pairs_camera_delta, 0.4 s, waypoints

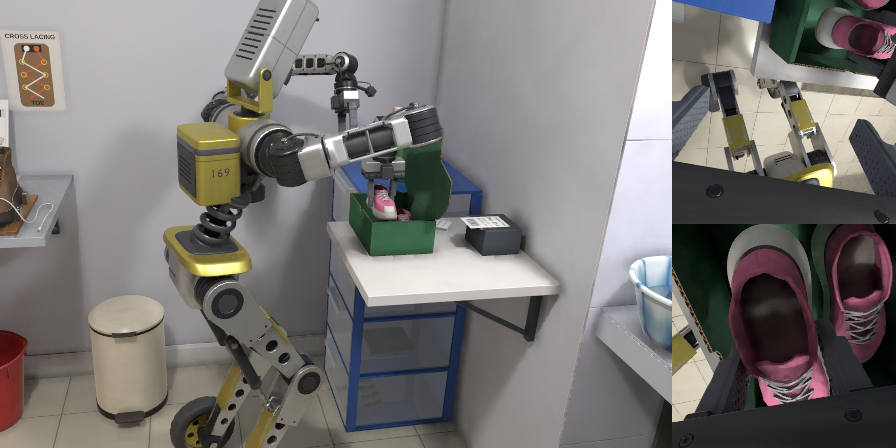R 125 -63 1830, -4 93 38, 98 -5 21, 48. L 35 -259 1925, 4 100 1, 24 0 -97, 110. Base. Camera 722, 5 -93 -37

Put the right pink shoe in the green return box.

R: position x=-3 y=+59 z=+23 rotation rx=+0.0 ry=-0.1 rz=+0.0 grip=-9 | base forward=+0 left=+0 turn_left=+0.0
